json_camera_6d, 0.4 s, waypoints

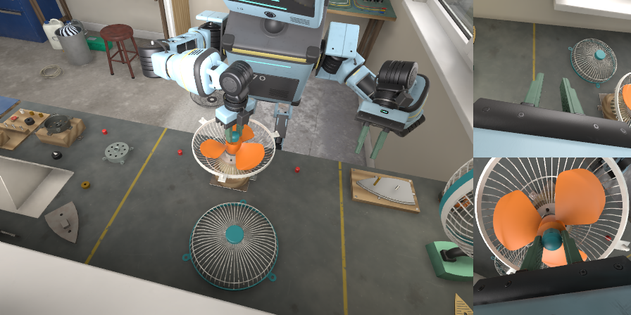R -8 -71 839, -4 65 76, 74 -50 46, 32. L 340 -15 690, -33 94 11, -91 -35 25, 30. Base. Camera 797, 4 -65 -76
{"right": {"position": [-0.008, -0.071, 0.839], "rotation": [-0.672, -0.580, 0.460, 0.740, -0.495, 0.455], "gripper": 0.032}, "left": {"position": [0.340, -0.015, 0.690], "rotation": [-0.268, 0.019, -0.963, -0.905, -0.347, 0.245], "gripper": 0.030}, "base": [0.000, 0.000, 0.000]}

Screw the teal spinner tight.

{"right": {"position": [-0.008, -0.071, 0.839], "rotation": [-0.227, -0.746, 0.626, 0.973, -0.151, 0.173], "gripper": 0.024}, "left": {"position": [0.340, -0.015, 0.690], "rotation": [-0.268, 0.019, -0.963, -0.905, -0.346, 0.245], "gripper": 0.030}, "base": [0.000, 0.000, 0.000]}
